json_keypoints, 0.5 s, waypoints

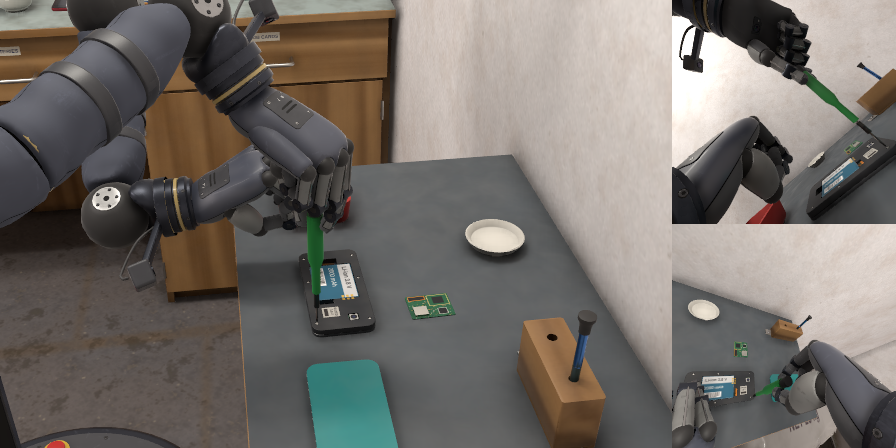R 438 -163 1024, 3 -1 -100, 94 -34 3, 2, tips 16 34 124, 16 57 125, 6 45 63, -10 43 56, -22 42 51. L 429 -50 955, 84 25 -49, -51 3 -86, 0, tips 21 -44 80, 18 -48 125, 6 -43 74, -10 -40 67, -22 -39 60. Base. Camera 509 -868 1489, -6 83 -56, 100 7 -1
{"right": {"points": [434.5, -161.8, 1143.7, 427.6, -159.2, 1023.4, 448.7, -166.8, 1024.1], "thumb": [15.6, 33.7, 123.9], "index": [15.8, 57.5, 125.4], "middle": [6.4, 44.8, 63.0], "ring": [-10.3, 43.3, 56.1], "little": [-22.1, 41.6, 50.6]}, "left": {"points": [328.2, -79.4, 1013.7, 423.5, -49.6, 946.3, 433.7, -50.1, 963.5], "thumb": [20.9, -44.3, 80.4], "index": [17.6, -47.9, 124.6], "middle": [6.0, -43.4, 74.3], "ring": [-10.1, -39.8, 66.6], "little": [-22.3, -38.7, 59.9]}, "base": [0.0, 0.0, 0.000]}

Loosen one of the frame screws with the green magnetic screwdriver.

{"right": {"points": [433.6, -162.0, 1142.6, 427.9, -159.8, 1022.3, 446.7, -166.6, 1023.0], "thumb": [18.6, 61.7, 112.0], "index": [21.8, 29.4, 111.5], "middle": [6.3, 44.3, 63.7], "ring": [-10.6, 42.7, 55.8], "little": [-21.7, 41.6, 50.5]}, "left": {"points": [328.2, -79.2, 1013.7, 423.5, -49.4, 946.3, 433.7, -50.0, 963.5], "thumb": [21.0, -44.0, 79.8], "index": [17.2, -47.6, 124.3], "middle": [6.0, -43.2, 74.8], "ring": [-10.1, -39.9, 66.5], "little": [-22.1, -38.9, 60.0]}, "base": [0.2, 0.0, 0.000]}
